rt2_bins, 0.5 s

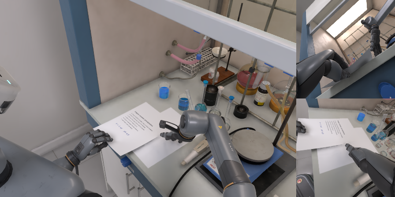R 524 -142 35, -42 11 -90, 87 34 -37, 27, tips 58 103 74, 33 140 100, 6 153 101, -22 144 97. L 494 114 9, 86 -39 -33, -31 13 -94, 0, tips 16 -39 124, 24 -54 125, 6 -52 125, -13 -51 121. Camera -49 -346 799, 69 35 -63, 46 -89 1

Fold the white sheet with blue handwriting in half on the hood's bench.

0 128 128 127 128 128 128 186 128 128 128 128 128 128 128 128 128 128 128 128 120 131 132 130 135 128 255 129 126 128 128 129 128 128 130 128 128 128 128
